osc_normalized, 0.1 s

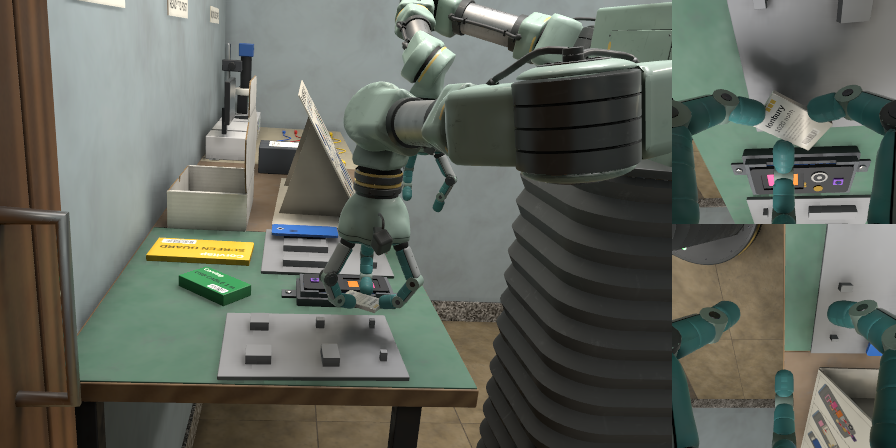R 357 -188 967, 0 0 -100, 87 -50 0, 76, tips 0 -46 146, 40 23 147, -39 23 147. L 477 132 907, 0 0 -100, 89 45 0, 36, tips 0 28 133, 20 -12 132, -22 -13 133. Base. Camera 599 846 1235, -10 -95 -29, -99 8 7

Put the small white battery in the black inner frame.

[0.000, 0.000, 0.000, 0.000, 0.000, 0.000, -0.07, 0.000, 0.000, 0.000, 0.000, 0.000, 0.000, 0.000, 0.000, 0.000, 0.001, -0.039, -0.001, -0.005, -0.003, -0.211, 0.70, 0.000, 0.000, 0.000, 0.000, 0.000, 0.000, 0.000, 0.000, 0.000, 0.000, 0.000, 0.000]
